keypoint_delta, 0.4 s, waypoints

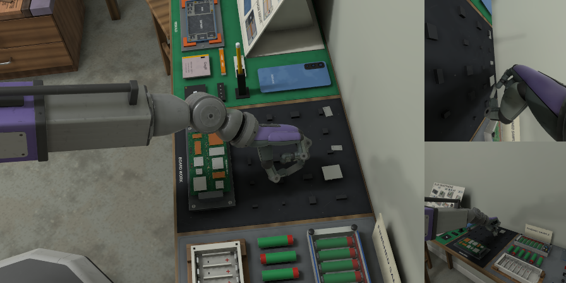R 75 865 547, 37 78 -51, 84 -4 54, 10, tips 17 26 104, 17 68 106, 7 34 78, -8 30 70, -17 31 62. Base. Camera 908, -8 81 59, 99 10 0

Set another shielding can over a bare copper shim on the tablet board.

R428500507544501535519501534t500502499i501496498m500499499r499500497l500500500
